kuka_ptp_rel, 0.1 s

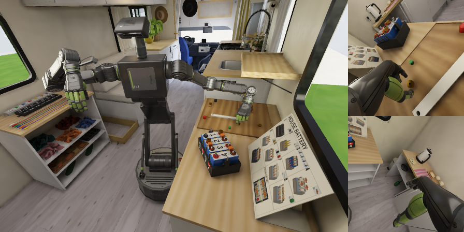R joints 86 62 -46 129 -92 95 -139, 379 -210 382, 0 -1 -100, 92 39 0, 96, tips 15 -12 123, 21 106 124, 4 106 125, -13 107 122, -28 104 102. L joints -45 39 71 71 91 -94 -96, 74 635 38, 0 0 -100, -83 55 0, 24, tips 15 -20 125, 15 -74 126, 6 -44 74, -10 -40 66, -21 -39 60. Torso joints 457. Base. Camera 1005 282 726, -82 -10 -56, -7 100 -7

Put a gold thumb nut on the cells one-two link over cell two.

L: PTP_REL {A1 0.27, A2 -0.09, A3 -0.37, A4 -0.34, A5 -0.18, A6 0.27, A7 -0.36}
L: GRIP(24.1)
